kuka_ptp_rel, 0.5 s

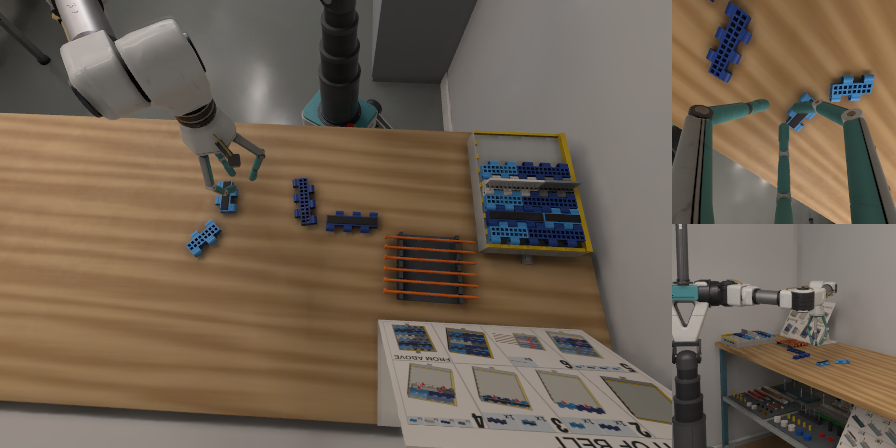R joints 96 126 -88 101 -92 95 -68, 165 -662 107, -1 -1 -100, -73 -68 2, 33, tips 0 -29 199, 17 10 200, -17 9 200. Torso joints 347. Base. Camera 511 -807 682, -19 28 -94, 84 54 0

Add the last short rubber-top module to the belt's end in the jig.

PTP_REL {A1 2.56, A2 3.28, A3 -7.88, A4 -4.99, A5 -1.47, A6 -6.14, A7 -2.00}
GRIP(32.8)
SET_torso({t1 1.9})
